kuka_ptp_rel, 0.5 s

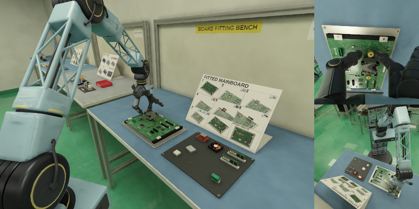R joints -7 37 -7 94 6 49 30, 773 18 57, 0 0 -100, 84 -54 0, 29, tips 0 -24 176, 30 125 157, 0 29 179, -30 123 158. Torso joints 446. Base. Camera -105 -378 527, 86 30 -41, 31 -95 -5

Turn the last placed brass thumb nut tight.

PTP_REL {A1 1.10, A2 3.11, A3 0.01, A4 -5.74, A5 0.17, A6 2.74, A7 -0.76}
GRIP(24.1)
SET_thumb({thumb_x 0.0, thumb_y -1.3, thumb_z 0.0})
SET_middle({middle_x 0.0, middle_y -0.1, middle_z -0.6})
